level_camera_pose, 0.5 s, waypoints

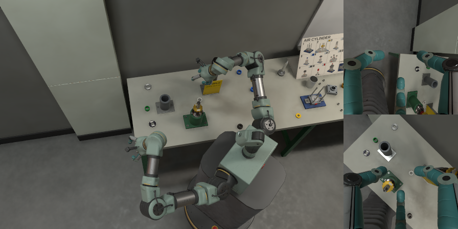R 186 1483 1018, -38 87 30, 86 22 45, 59, tips 0 -37 146, 32 19 146, -33 19 146. L -146 1482 586, -45 87 20, -65 -47 60, 69, tips 0 42 146, 37 -21 146, -37 -21 146. Base. Camera 2692, 2 88 47, 100 -2 0
R546871505462587530586522545059t500500500i500500500m500500500 L463870396455587520435453560069t500500500i500500500m500500500 B500500500

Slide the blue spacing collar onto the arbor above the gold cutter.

R557879511465588531591525533045t500507499i491496498m509495498 L463871396455587520435453560069m500501500
